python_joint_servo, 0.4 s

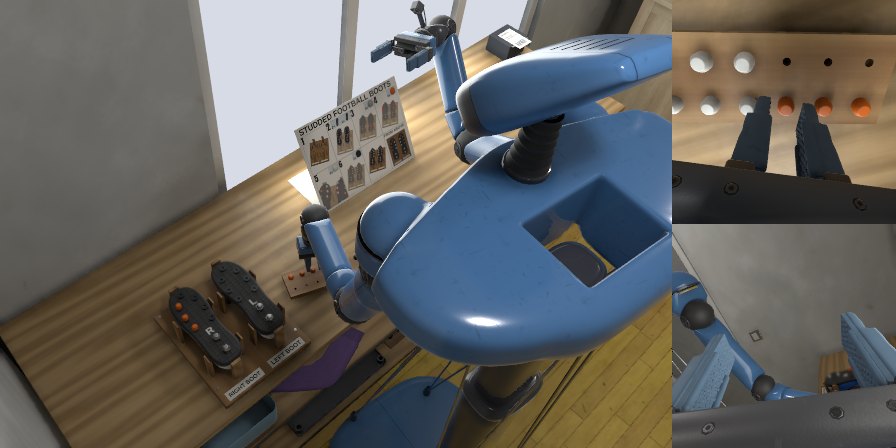R joints 17 47 80 117 -110 148, 565 -167 1445, -26 96 13, 93 29 -24, 94. L joints -16 15 71 0 -86 -7, 505 93 849, -1 0 -100, 39 92 0, 25. Torso joints 809. Base. Camera -356 683 2388, 49 -38 -79, -57 -82 4
right.servo_j([0.294, 0.827, 1.393, 2.036, -1.921, 2.588])
right.gripper.move(0.094)
left.servo_j([-0.282, 0.261, 1.239, -0.001, -1.506, -0.114])
left.gripper.move(0.025)
torso.move(0.809)
base.move(0.000, 0.000, 0.000)

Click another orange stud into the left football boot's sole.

right.servo_j([0.295, 0.827, 1.394, 2.037, -1.921, 2.589])
left.servo_j([-0.279, 0.275, 1.160, -0.001, -1.440, -0.117])
